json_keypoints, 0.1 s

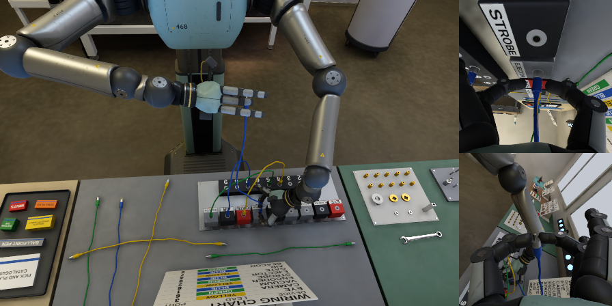R 468 121 525, 1 99 -17, 77 10 63, 6, tips 0 -13 127, 23 78 145, 0 11 129, -23 78 145. L 591 185 70, -9 -55 -83, 99 -12 -3, 25, tips 0 23 129, 23 -98 133, 0 -20 131, -23 -99 132. Base. Camera 979 -16 1049, -55 10 -83, 10 99 5
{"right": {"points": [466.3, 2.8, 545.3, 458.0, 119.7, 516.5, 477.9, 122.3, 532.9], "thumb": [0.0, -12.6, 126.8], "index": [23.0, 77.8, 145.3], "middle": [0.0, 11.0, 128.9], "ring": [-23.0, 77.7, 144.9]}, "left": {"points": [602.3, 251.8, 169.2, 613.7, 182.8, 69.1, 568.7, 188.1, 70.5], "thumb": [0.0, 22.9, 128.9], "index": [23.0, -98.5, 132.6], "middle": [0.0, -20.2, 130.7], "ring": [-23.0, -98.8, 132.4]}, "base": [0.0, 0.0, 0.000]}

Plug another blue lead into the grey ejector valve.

{"right": {"points": [466.3, 2.8, 545.2, 460.2, 120.0, 518.3, 475.6, 122.0, 531.0], "thumb": [0.0, 1.5, 118.2], "index": [23.0, 77.7, 145.3], "middle": [0.0, -12.7, 111.6], "ring": [-23.0, 78.0, 144.8]}, "left": {"points": [605.1, 262.7, 185.2, 619.4, 193.4, 85.0, 568.8, 199.3, 86.6], "thumb": [0.0, 25.4, 128.9], "index": [23.0, -101.6, 130.1], "middle": [0.0, -24.1, 130.6], "ring": [-23.0, -101.5, 129.9]}}
